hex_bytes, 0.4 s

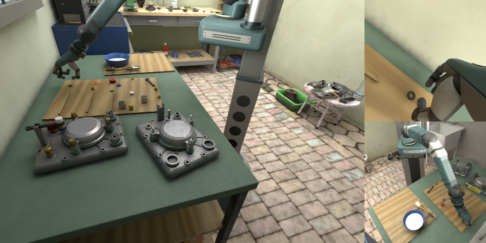R -516 415 861, -4 100 -1, -99 -4 -14, 16, tips 17 25 106, 17 68 108, 6 43 74. Base. Camera 1251, 3 59 81, 100 -6 0

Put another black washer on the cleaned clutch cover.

8627FA93C8057FC7D9D56800800800800800800800800800800800800
